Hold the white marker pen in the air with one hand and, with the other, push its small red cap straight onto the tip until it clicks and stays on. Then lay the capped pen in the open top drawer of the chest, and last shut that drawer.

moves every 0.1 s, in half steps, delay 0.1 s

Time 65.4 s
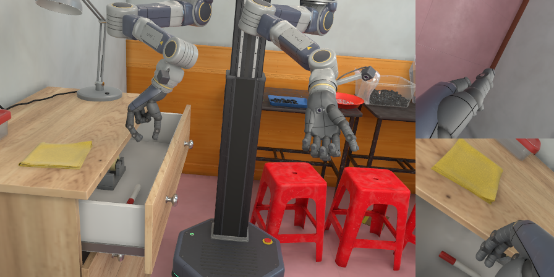C522 R469600493515599497402515511028t515525624i523568625m506568626r490540566l479539559e443532554 L566571434459498409474404514000t565404579i523420605m505416611r487422606l468431591e542524550

R507500503t500504500i500495500m500495500
R521498510501500509500
R538496517502500521500t500505500i500494500m500494500
R556496525503498529500t500504500i500494500m500494500
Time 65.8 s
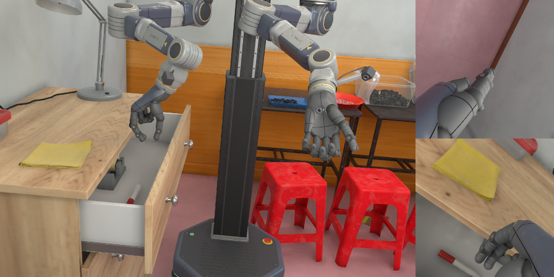C522 R471601495511599498401511512020t515528624i524564626m506564626r490540566l479539559e444532553 L566571434459498409474404514000t565404579i523420605m505416611r487422606l468431591e542524550

R568498529504498534500t500504500i500494500m500494500e572486446
R572498531504500534500t500504500i500494500m500494500e590474441
R571498529503500537500t500504500i500494500m500494500e600470444
R569500530503500537500t500504500i500494500m500494500e610474452
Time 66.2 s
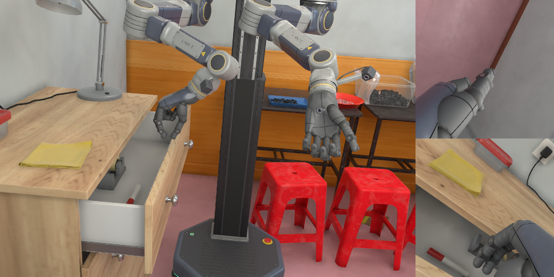C522 R484600500486599500402486511008t515533624i524557626m506557626r490540566l479539559e458529542 L566570433459498409474404514000t565404579i523420605m505416611r487422606l468431591e542523550

R567504532505500535500t500505500i500494500m500495500e617492462
R560520527505500535500t500505500e623508472
R548544525506500534500t500505500e622522485
R529570514504498531500t499505500e607554497
